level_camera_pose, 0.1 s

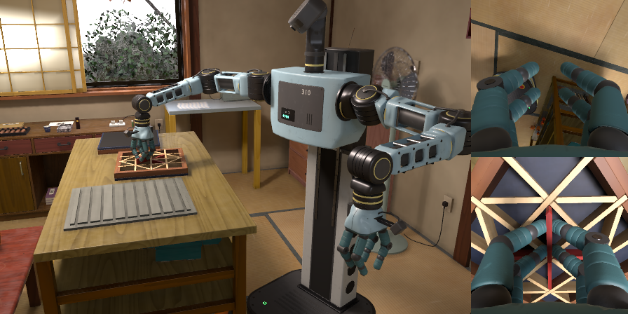R -380 535 1621, -4 100 -4, -83 -1 55, 0, tips 19 -8 129, 19 7 130, -19 7 131, -19 -8 130. L 275 498 783, 3 100 -4, -86 0 -51, 24, tips 19 20 131, 19 -20 131, -19 -20 130, -19 21 131. Base. Camera 587, 0 31 95, 100 0 0
R405634655496600496417499555000t500500500i500500500m500500500r500500500 L569625446503600496414500449024t500500500i500500500m500500500r500500500 B500500500

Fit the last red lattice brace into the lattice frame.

R405635655499600501416499555000t500526483i500460465m500458462r500539466 Li500499500
